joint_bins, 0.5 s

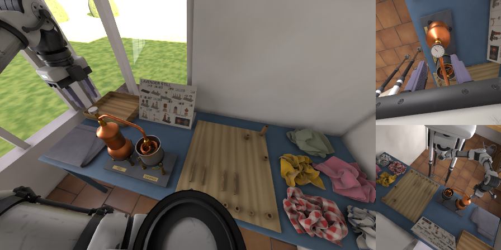R joints -91 112 72 84 -111 -109 105, 605 363 440, 0 1 -100, 97 -25 0, 48. Torso joints 671. Base. Camera 249 2 701, 68 2 -74, 3 -100 0

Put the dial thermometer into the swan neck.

124 129 103 159 113 117 90 112 128 128 128 128
